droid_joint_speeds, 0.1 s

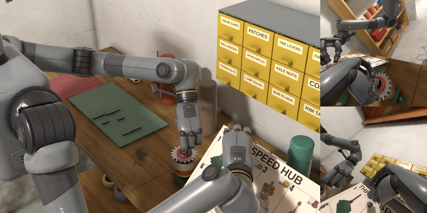R joints -10 22 41 120 109 -71 -56, 472 -358 1131, 62 55 -56, 40 39 83, 12, tips 17 32 124, 25 61 124, 6 61 124, -14 61 121. L joints 66 10 -58 83 89 -75 -45, 451 -201 1031, 0 0 -100, 50 86 0, 5, tips 17 -30 107, 25 -58 108, 6 -45 65, -13 -42 58. Torso joints 753. Base. Camera -139 -918 1780, 48 68 -54, 80 -60 -5

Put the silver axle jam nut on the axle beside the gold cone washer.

[-0.01, 0.00, 0.00, 0.02, 0.00, 0.01, 0.01, 0.87, 0.000, 0.000, 0.000, 0.000, 0.000, 0.000, 0.000, 0.000, 0.000, 0.000, 0.000, 0.000, 0.05, -0.09, 0.03, -0.17, 0.14, -0.18, -0.37, 0.98, -0.004, 0.016, 0.002, -0.001, -0.013, 0.007, 0.000, 0.000, 0.000, 0.000, 0.000, 0.000, 0.000, 0.000, 0.000, 0.00]
